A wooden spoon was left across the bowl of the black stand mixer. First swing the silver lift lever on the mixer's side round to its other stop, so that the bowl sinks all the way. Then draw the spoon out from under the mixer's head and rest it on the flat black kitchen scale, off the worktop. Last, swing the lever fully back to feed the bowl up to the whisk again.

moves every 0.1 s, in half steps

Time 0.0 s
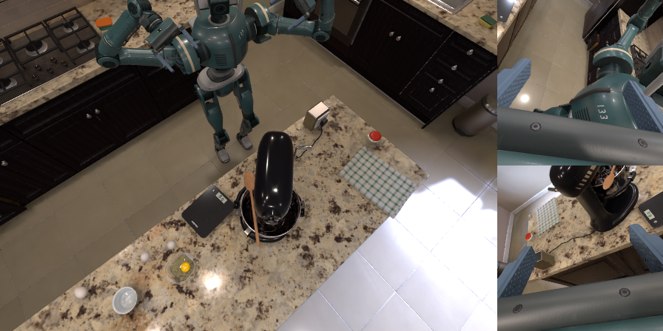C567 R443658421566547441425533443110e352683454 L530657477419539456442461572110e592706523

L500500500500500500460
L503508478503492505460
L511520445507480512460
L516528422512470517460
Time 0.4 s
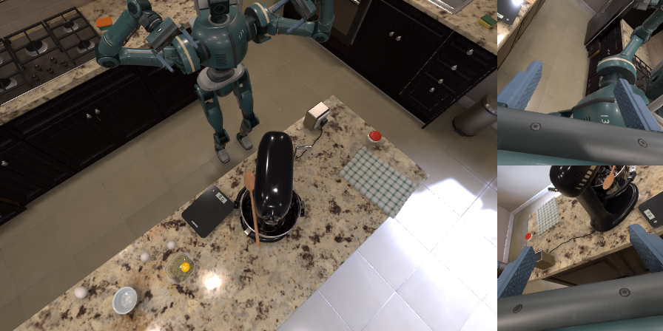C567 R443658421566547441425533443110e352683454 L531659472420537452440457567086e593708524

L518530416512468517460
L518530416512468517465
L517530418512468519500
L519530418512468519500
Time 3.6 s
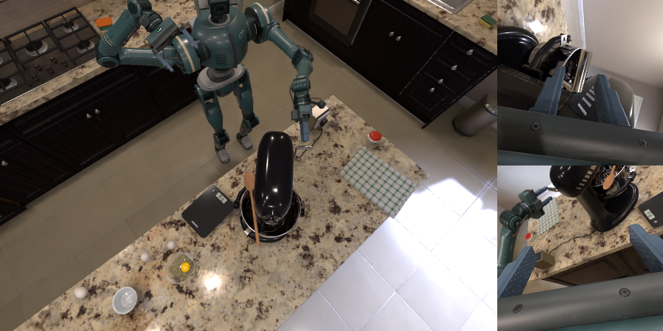C567 R443658421566547441425533443110e352683454 L556706361508540409497409460036e566714481

R499506494500500500460 L502522437500500500473
R504530472502502499460 L504520449
R509556445505506497460 L503518460
R511572425507508496460 L502512476
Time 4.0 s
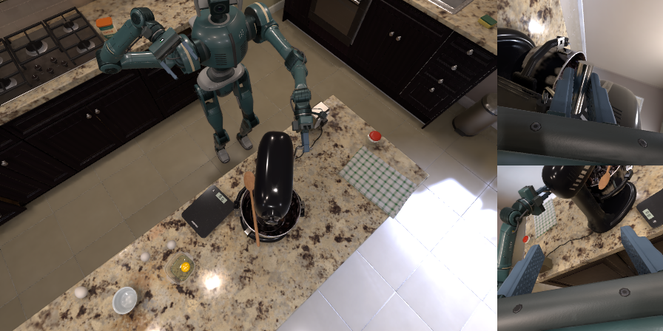C567 R444665414565547440424535445087e352687449 L556709353508540409497409460016e556711474

R513578417508508494460
R517580411508506494460
R518576414507506496460 L502512484
R520572412507508496467 L502518490500500502500
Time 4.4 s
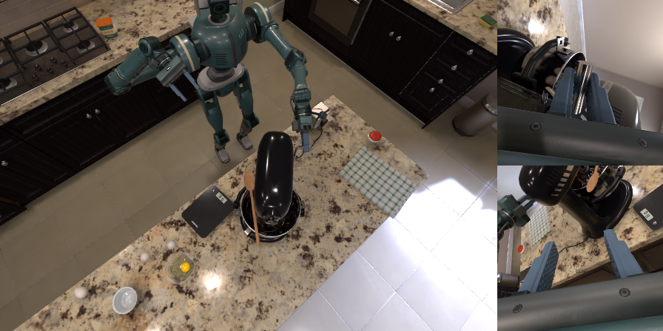C567 R448681397564547440423541451051e357704435 L556709353508539408496408460016e556711474

R525572411507508496500 L502526500
R531568411507508496500e498496501 L504540511500500502500
R532562415509510498500e469414546 L503556521500500502500
R530550423507510497500e477362554 L503566521
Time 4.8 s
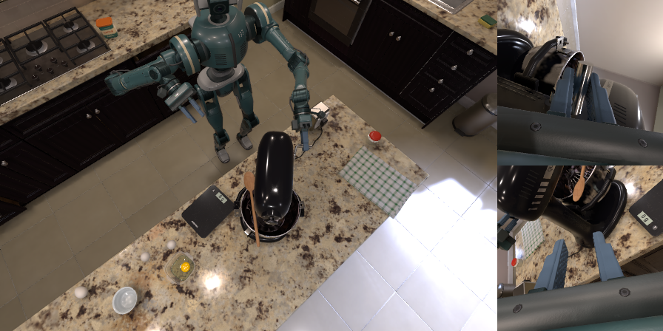C567 R453693381562549439422546457031e357704434 L557711356508535407496407465016e561717478

R536544426507508497500 L502566511503500503500
R539542421509508498500 L502564500501500502500
R549544415509508498500 L501570494501500502500
R556542410508510500500 L501572486501500502500
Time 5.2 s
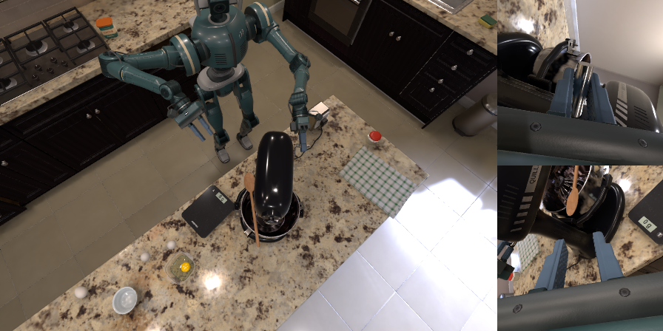C567 R462703363559552438420549466031e363680436 L557722360508534406496406466016e565725482

R561544407510510500500 L502570476499500504500
R563542408511510498500 L501564469497500503500
R564542410511510498500 L500556463495500503500
R566540413509510498500 L501548461495500503500
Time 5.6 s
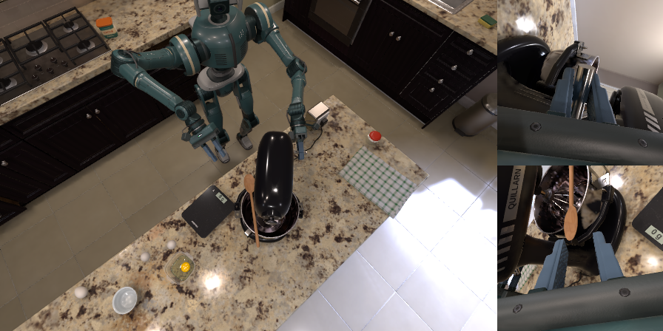C567 R473711347554556438418551475031e383668425 L557733357507532406497405468016e562731482

R569538415508510500500 L501538459
R569540417508512500500 L501530461498500501500
R568542419508512500500 L502524466498500501500
R565546425509510498500 L503518470
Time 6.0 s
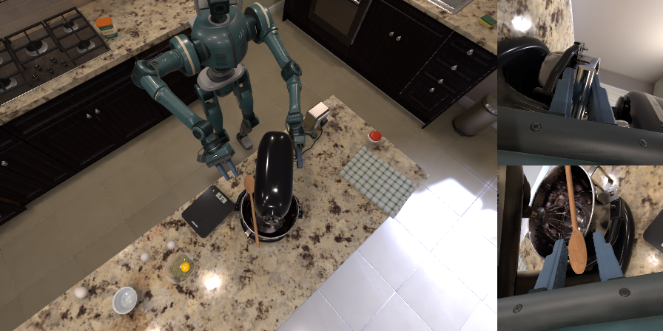C567 R487720328548561437416552486031e405670414 L556740349507529404497404471016e555731477

R561548432506508499500 L504514476500500502500
R547540449504504499500 L503510480
R530526470502502499500
hold
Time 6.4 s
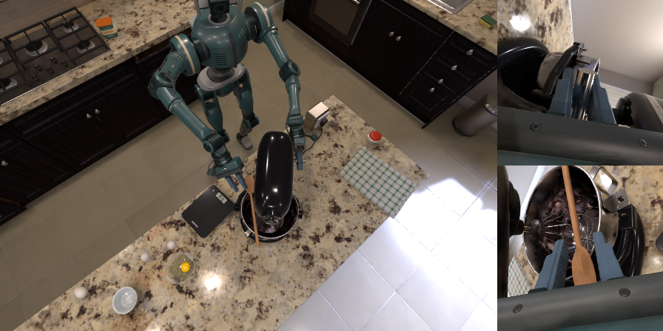C567 R494727320546563438416553490031e418678408 L556740348507528404497404471016e552729475

L501510486500498502500
hold
hold
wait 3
R504508493
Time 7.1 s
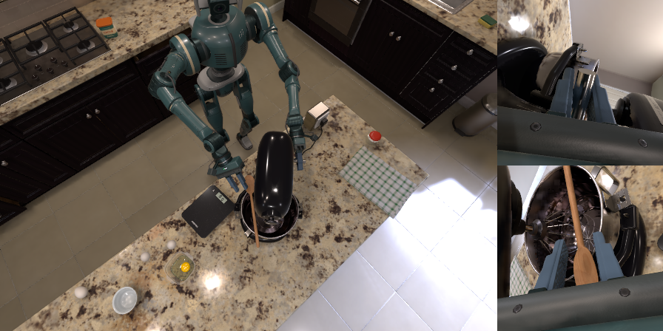C567 R494726320547562437416553490031e418678408 L556740347507527404497404472016e551729475

R505510489
hold
L501510488
hold
hold
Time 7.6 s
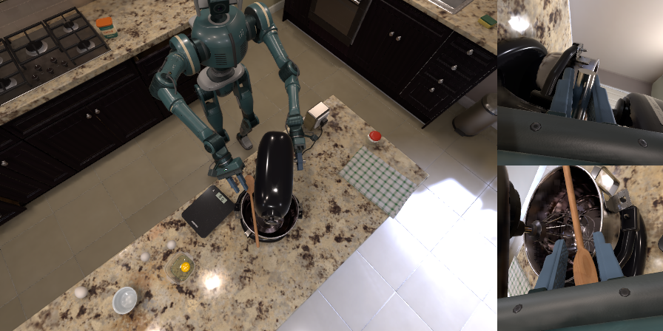C567 R494727320547562437416553490031e419679407 L556740347507527404497404472016e551729475

R473490508500496500500 L501508494
R446472522500494500500 L502504499
R420462533500492500500e400480524 L502504499
R416462544498492500500e390490530
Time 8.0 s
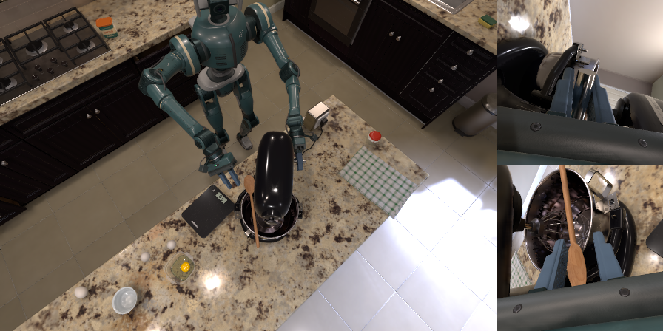C567 R485722324549562439416553487031e407675410 L556740347507528404497404472016e552730475

R412468549496492499500
R415478554497492497500 L504504499502498500500
R416490561495492495500
R419506565494494492500
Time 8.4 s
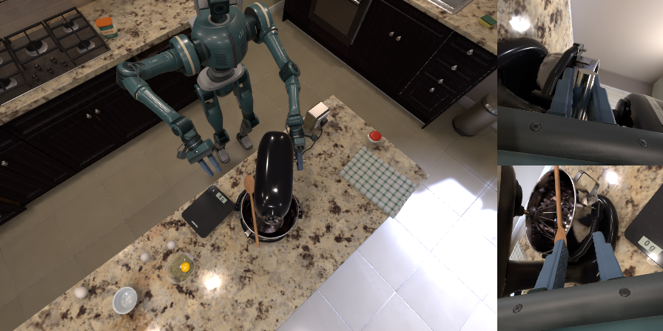C567 R467717335554558439418554480031e383676419 L556740347507528404497404472016e552730475

R426524569492496490500e387578554
R437540569490496489500e393618553
R452558565489498487500e410656551
R470570559487500485500e440680548
